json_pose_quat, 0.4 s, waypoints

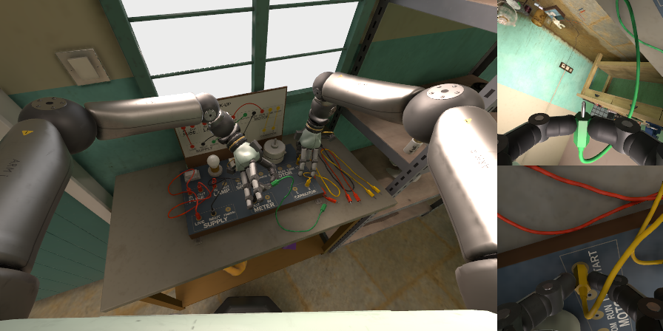R 655 -216 68, -8 14 -99, -99 -11 7, 9, tips 0 -13 143, 23 87 141, 0 14 146, -23 78 145. L 443 -75 190, -64 -63 -45, 77 -54 -34, 8, tips 0 15 129, 23 -95 136, 0 -10 131, -23 -96 135. Base. Head -1 50. Camera 133 -2 656, 64 -1 -77, -2 -100 0
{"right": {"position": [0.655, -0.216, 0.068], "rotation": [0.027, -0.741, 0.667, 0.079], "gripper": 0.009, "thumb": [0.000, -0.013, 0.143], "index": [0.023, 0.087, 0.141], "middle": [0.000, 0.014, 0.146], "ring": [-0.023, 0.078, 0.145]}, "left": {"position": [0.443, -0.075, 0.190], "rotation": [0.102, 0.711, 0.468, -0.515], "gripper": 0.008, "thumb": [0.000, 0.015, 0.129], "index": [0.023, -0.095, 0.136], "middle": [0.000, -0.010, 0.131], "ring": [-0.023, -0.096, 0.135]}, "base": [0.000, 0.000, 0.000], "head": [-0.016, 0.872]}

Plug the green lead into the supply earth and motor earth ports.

{"right": {"position": [0.654, -0.216, 0.076], "rotation": [0.026, -0.741, 0.667, 0.078], "gripper": 0.013, "thumb": [0.000, -0.016, 0.143], "middle": [0.000, 0.016, 0.145]}, "left": {"gripper": 0.000, "thumb": [0.000, 0.013, 0.128], "index": [0.023, -0.098, 0.133], "middle": [0.000, -0.004, 0.127], "ring": [-0.023, -0.096, 0.134]}, "base": [0.000, 0.000, -0.001]}
